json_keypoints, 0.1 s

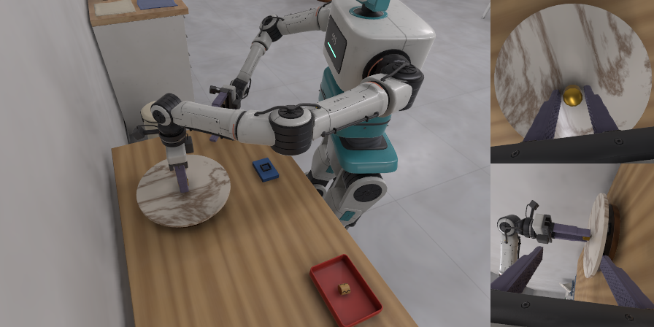R 516 56 119, 34 94 0, 0 0 -100, 100. L 595 269 74, 0 0 -100, 23 -97 0, 41. Base. Camera 423 869 746, -1 -71 -71, -100 2 0
{"right": {"points": [475.3, -56.9, 118.0, 516.0, 55.7, 178.7, 516.2, 56.2, 58.3]}, "left": {"points": [594.9, 269.1, 194.1, 602.1, 239.1, 74.2, 587.9, 298.8, 74.1]}, "base": [0.0, 0.0, 0.000]}

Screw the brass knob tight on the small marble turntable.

{"right": {"points": [475.4, -57.0, 118.1, 516.1, 55.6, 178.8, 516.4, 56.1, 58.5]}, "left": {"points": [594.9, 269.2, 194.2, 616.0, 246.8, 74.2, 574.2, 291.6, 74.1]}, "base": [-0.1, 0.0, 0.000]}
